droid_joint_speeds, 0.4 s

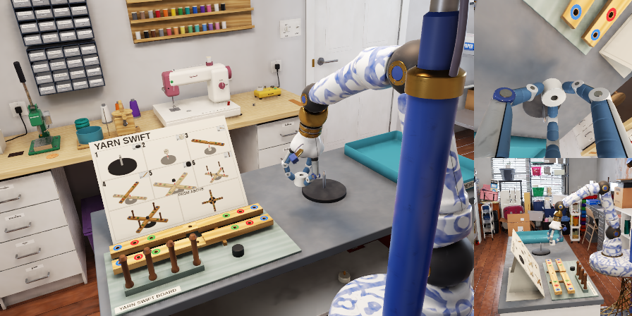R joints -17 10 -4 108 3 49 -6, 499 110 127, 21 8 -97, 93 28 22, 34, tips 0 -25 146, 22 12 146, -22 12 146. Torso joints 466. Base. Camera -421 426 641, 90 -13 -42, -18 -98 -8

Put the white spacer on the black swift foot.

[0.30, 0.46, -0.20, -0.66, 0.08, 0.25, 0.05, 0.86, 0.000, 0.000, 0.000, 0.000, 0.000, 0.000, 0.000, 0.000, 0.000, 0.000, 0.000, 0.000, 0.000]
